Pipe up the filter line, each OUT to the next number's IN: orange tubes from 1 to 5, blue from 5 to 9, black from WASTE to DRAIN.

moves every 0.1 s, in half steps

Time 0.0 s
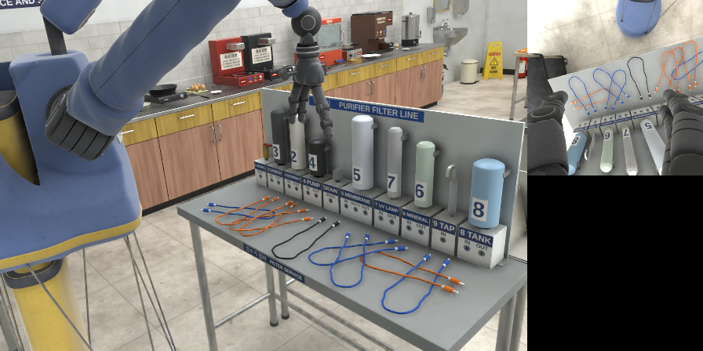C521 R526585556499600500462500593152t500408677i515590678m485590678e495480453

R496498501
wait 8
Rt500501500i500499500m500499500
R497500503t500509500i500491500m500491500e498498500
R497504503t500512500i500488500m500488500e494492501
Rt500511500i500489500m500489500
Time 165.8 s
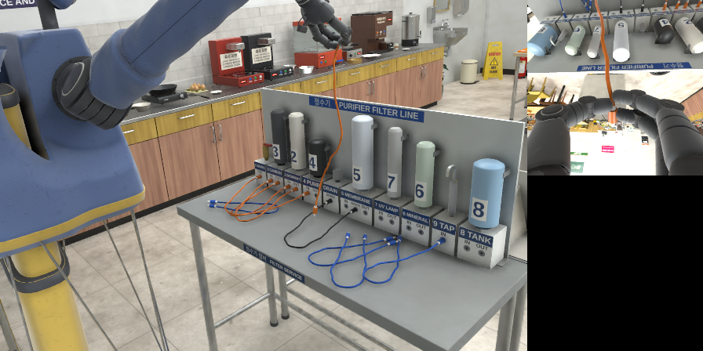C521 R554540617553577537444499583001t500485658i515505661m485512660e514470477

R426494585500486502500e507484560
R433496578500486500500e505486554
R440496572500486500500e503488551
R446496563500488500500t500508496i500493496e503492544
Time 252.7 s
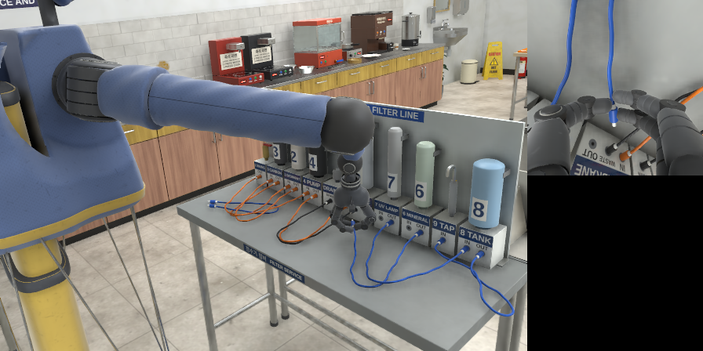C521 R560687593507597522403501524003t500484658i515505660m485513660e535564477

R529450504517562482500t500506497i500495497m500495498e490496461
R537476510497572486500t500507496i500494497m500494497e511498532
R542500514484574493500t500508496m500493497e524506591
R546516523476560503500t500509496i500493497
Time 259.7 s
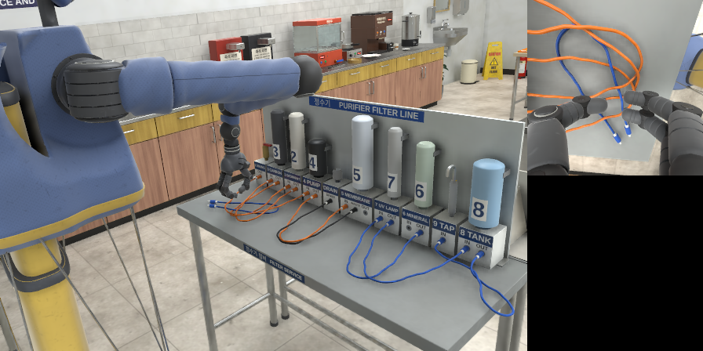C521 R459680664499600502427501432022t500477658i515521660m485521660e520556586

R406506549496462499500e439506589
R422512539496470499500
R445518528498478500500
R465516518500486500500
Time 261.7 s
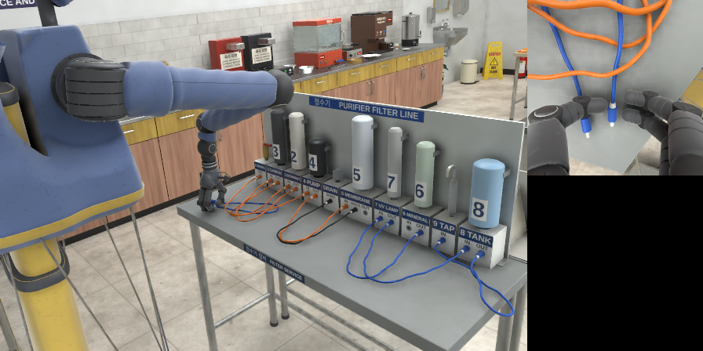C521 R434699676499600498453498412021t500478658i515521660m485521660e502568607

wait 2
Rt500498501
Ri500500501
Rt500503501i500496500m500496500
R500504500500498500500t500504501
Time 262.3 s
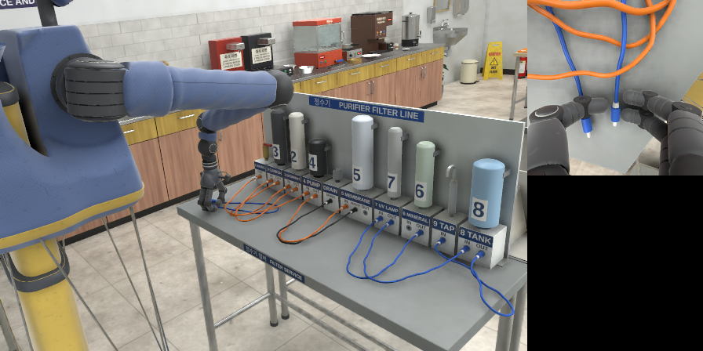C521 R434699676499600499453498412018t500479658i515520660m485520660e502568607

Ri500495500m500495500
Rt500503500i500496500m500496500
Rt500503501i500496501m500496501
Ri500496501m500496501
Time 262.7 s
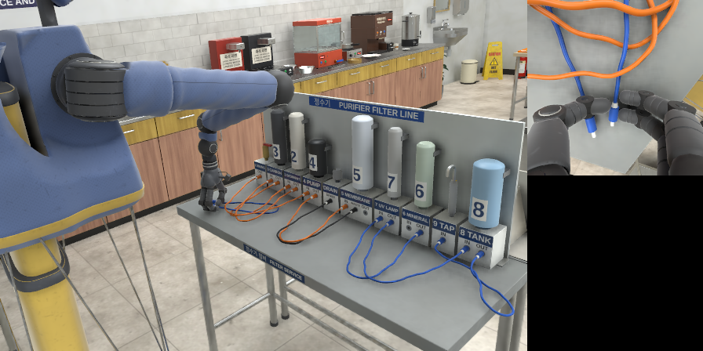C521 R434699676499600499454499411010t500482658i515515660m485515660e502568606

Rt500498500i500496500m500501500
R498504500i500495500
Ri500495500
Ri500495500
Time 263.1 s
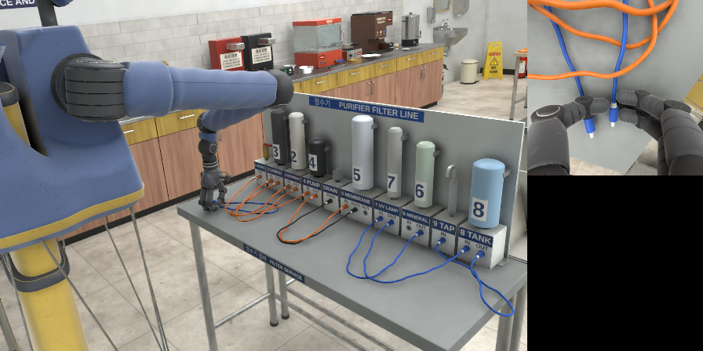C521 R434699676499600499454499411009t500481658i515510659m485516659e502568607

Ri500496501
Ri500496501
Ri500496501
Ri500496501
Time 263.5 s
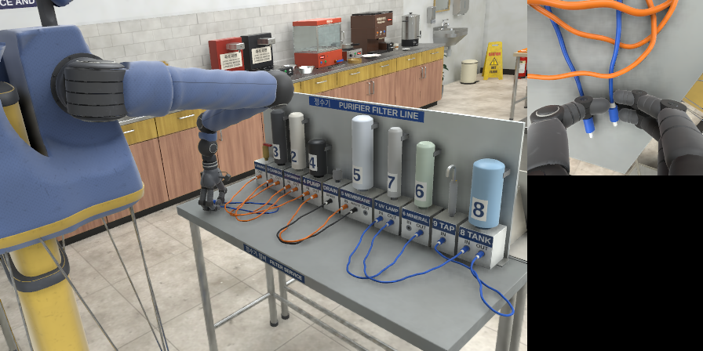C521 R434699676499600499454498411008t500480658i515506660m485516660e502568607

Rt500503500i500499500m500499500
Rt500507498i500498498m500496499
Rt500510496i500496496m500493497
R498500498i500494497
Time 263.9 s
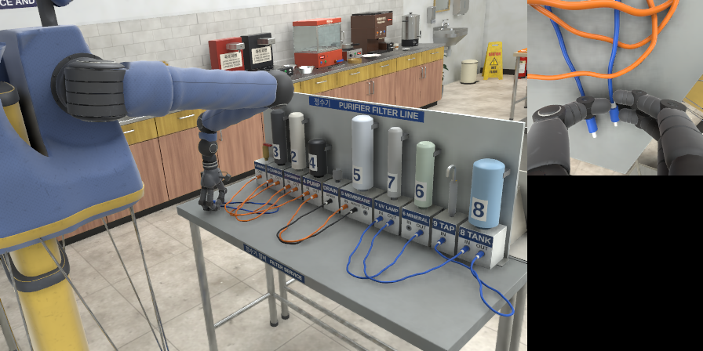C521 R435699676499600499454499411005t500483658i515506659m485516659e502568607

R498494498500502500500m500493497
R498484498503502503500
R498472500506500511500t500505498i500496498m500495499
R498454500511502522500t500504499i500497499m500498500
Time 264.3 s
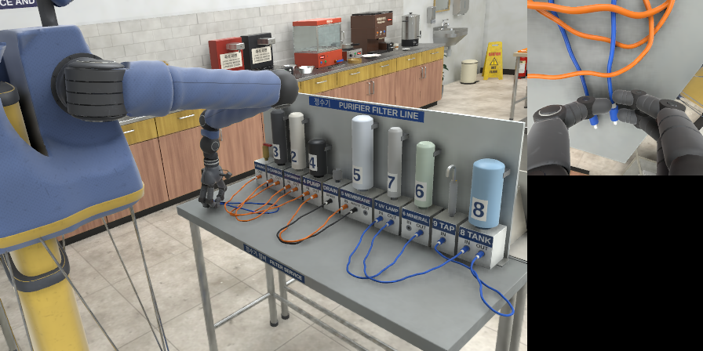C521 R434694676493600502453499412004t500483658i515505659m485514659e506567603

R502434498516508529500m500497500e569492412
R511422494521526532500t500506497i500496498m500496498e580464395
R518418490523550532500t500507497i500495497m500495498e578444389
R521436485517570523500t500507496i500494497m500494497e562476397
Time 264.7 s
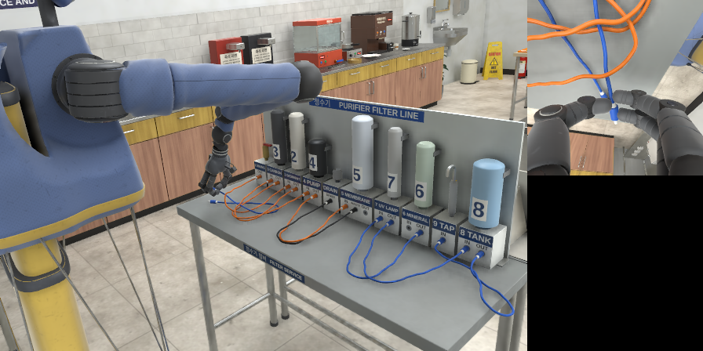C521 R437678675476595522431500428003t500484659i515505660m485514660e521560583

R525460482511582512500t500508496i500493496m500493497e543510415
R527474484508586507500t500509495e526526439
R529478484507586505500i500493496e516520460
R527478484507580503500m500493497e505508485
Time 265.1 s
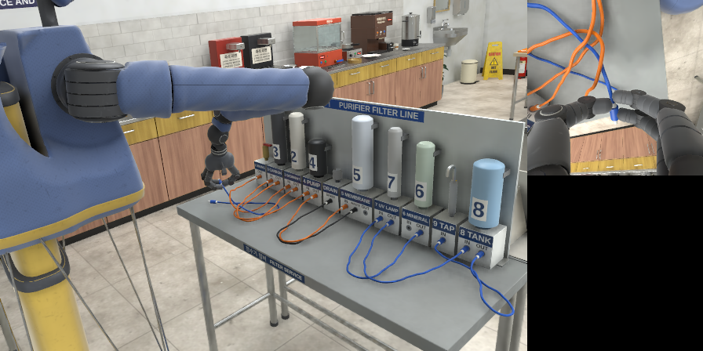C521 R444673672492592539401498485003t500484658i515505660m485514660e528562569

R525480484506574499500e496502509
R523482485504570499500e487494527
R521484483502566500500
R521486481502562498500
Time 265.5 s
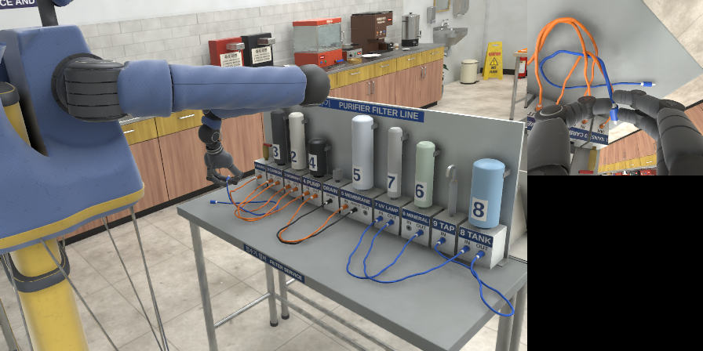C521 R451669668513591540407497536003t500484659i515505660m485514660e526561574

R524488477500562498500
R526490468496564501500i500493496e472460559
R528492461494566501500e466414573
R531496454493568504500e465384573
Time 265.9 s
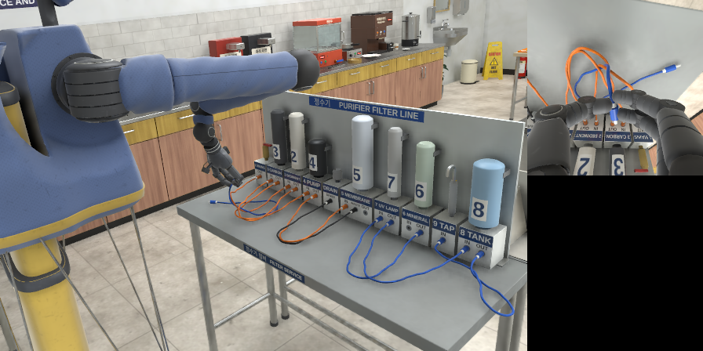C521 R458668661529591529435497576003t500484659i515505660m485514660e520551586

R536496447491572506500e460376562
R540498438492576510500e464378542
R545496433493582514500e489406504
R550496430495586515500e518466468
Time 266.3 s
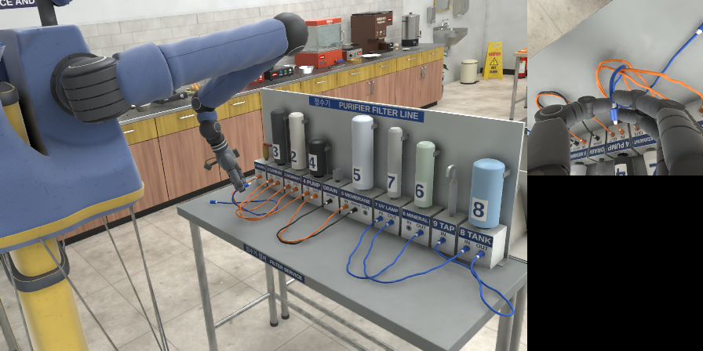C521 R467667647532594507491496599003t500484659i515505660m485514660e514527594

R550500428497586513500e545522435
R559498422498582511500
R567498414500576508500
R574500408499554504500e553506393
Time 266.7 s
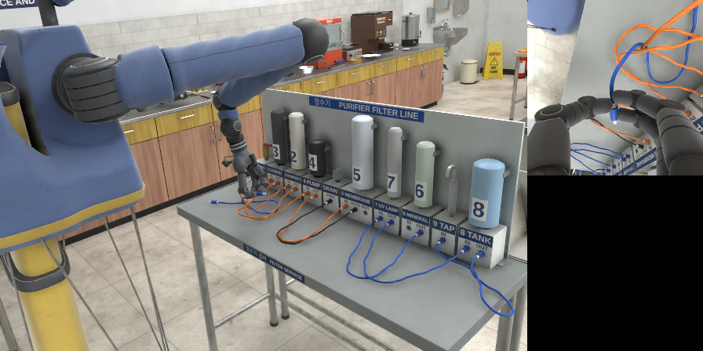C521 R482668628523597490549498587002t500484659i515505660m485514660e526531575

R580502407498530498500e545500394
R587502410497512495500t500509495e539494396
R589502411495502495500e535492394
R589502411495500495500t500507496i500494497e529492396
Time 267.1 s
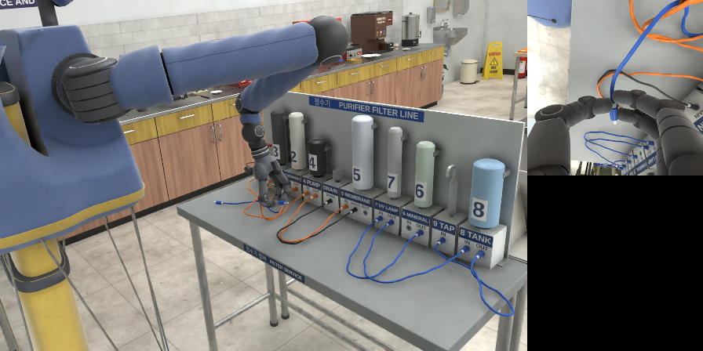C521 R502669608525596486556498583002t500485659i515505660m485514660e535529552

R589504409495500495500t500505497i500496498m500496498e526494390
R589502409495500495500t500504498m500496499e520496391
R589502411496500493500t500505497i500495498m500496498e515496390
R589502409496498493500t500506497i500493497m500495498e510498394
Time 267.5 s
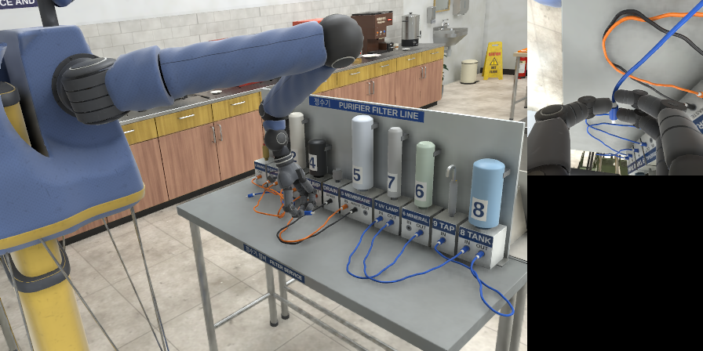C521 R522670588528595483556498583003t500484659i515507661m485513660e539528528

R589502407494498493500t500507496i500491495e507498390
R589500409495500495500t500508495i500491495m500494497e502500387
R589502411497500495500t500507497i500493497m500495498e496500396
R589502411496500493500t500505498i500495498m500496499e493502399
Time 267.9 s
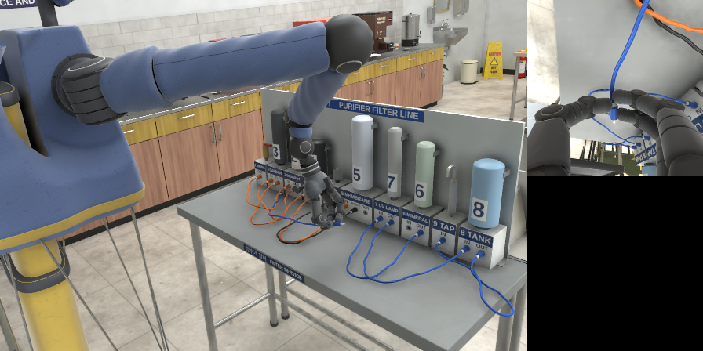C521 R543672567531593481556498583003t500484659i515505661m485513660e540527504

R589500411494500491500t500506497i500495497m500496498e490502408
R589500411494500491500i500494497m500495498e487502413
R588502414496500493500e485510409
R589502411497500495500t500507496e480508408
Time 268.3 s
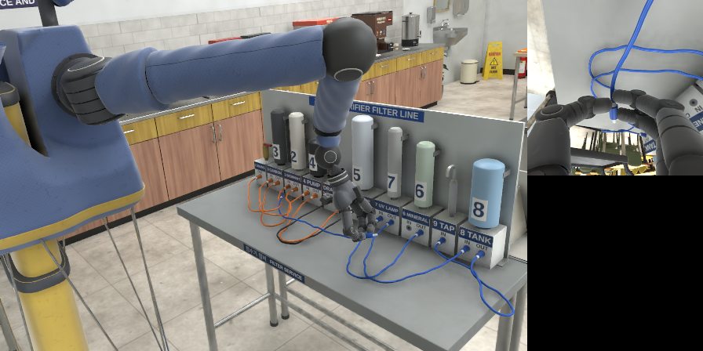C521 R564673547535591478556499583002t500484660i515505661m485513661e537528484

R591502411t500508495i500493496m500494497e479520410
R592502413t500509495m500493497e470550390
R591504417500496498500t500510494i500492495m500493496e465578387
R579508450498476502500m500492496e472564418
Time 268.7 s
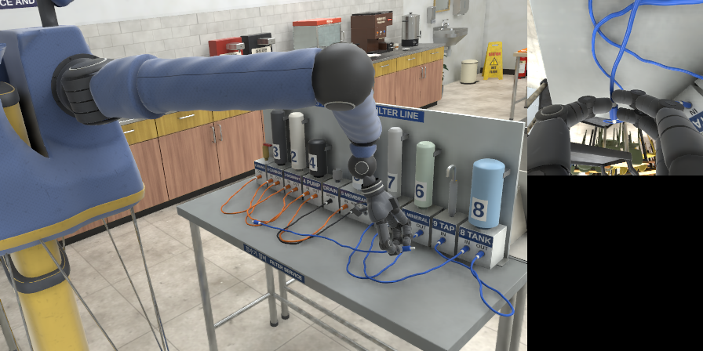C521 R584675529535591478553499585002t500484660i515504661m485513661e531537461

R564506501497450507500e485526460
R537504560494430509500i500492495
R503506602492418510500e508524517
R486506624491414508500e515524532
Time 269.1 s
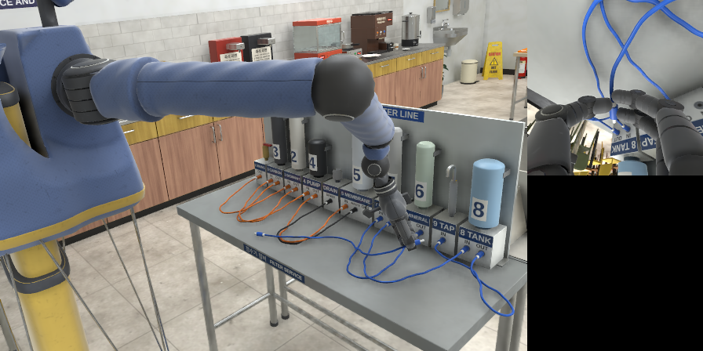C521 R591677540536593491509506599002t500484660i515504661m485513661e530541459

R481508623489414506500e522506553
R485512622488420509500e526498574
R492522616486428513500e530502594
R504530597485446516500e529508608
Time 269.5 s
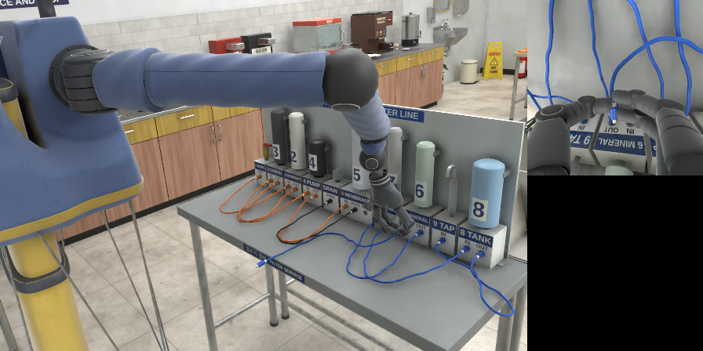C521 R590681569528596502446514583002t500484660i515504661m485513661e536541476

R515538568485472517500e527518615
R517534541487490517500t500509495i500493496m500493497e519520598
R513518524491498514500t500508495m500494497
R506502511t500508496i500494497
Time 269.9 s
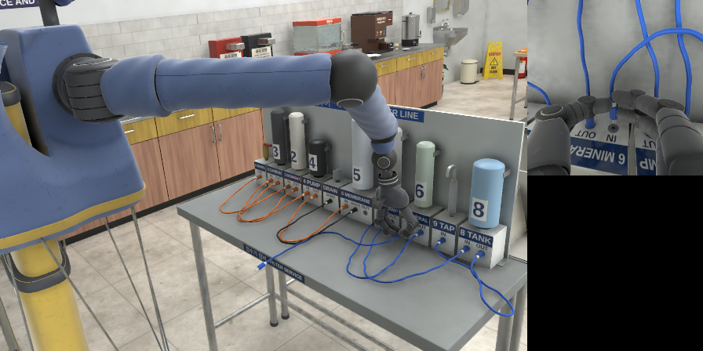C521 R594688577516599496438514577002t500484660i515504661m485513661e540544496

R498498502498500502500t500507496i500495497m500495497
R496500499498500500500t500506497m500496498
R498498500
hold
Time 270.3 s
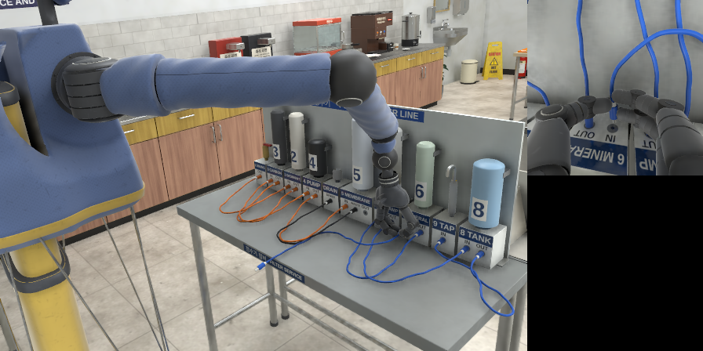C521 R593688577516599495438514577002t500484660i515504661m485513661e540544499

hold
hold
R496496501505504495500
R496496501508506490500
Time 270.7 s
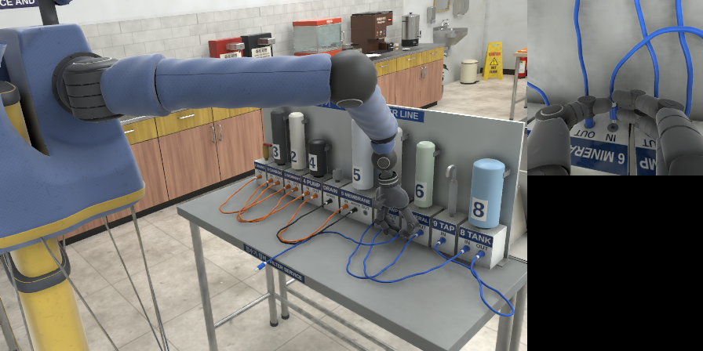C521 R594689577518598497440514579002t500484660i515504661m485513661e540544497

R498496498510508488500
R498496500510506488500
R501496506505504493500
R506496509
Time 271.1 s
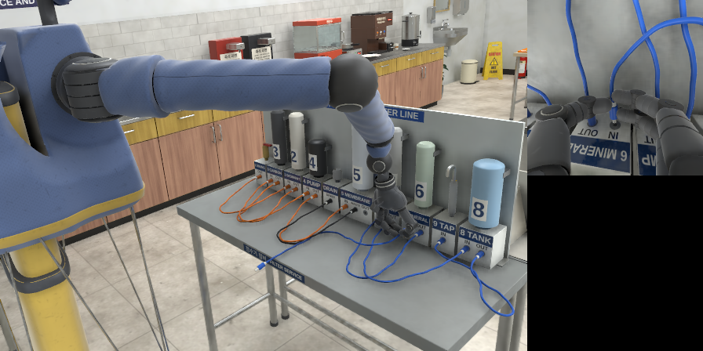C521 R594689578525597501444514582002t500484660i515504661m485513661e539545492

R504496507
hold
hold
hold
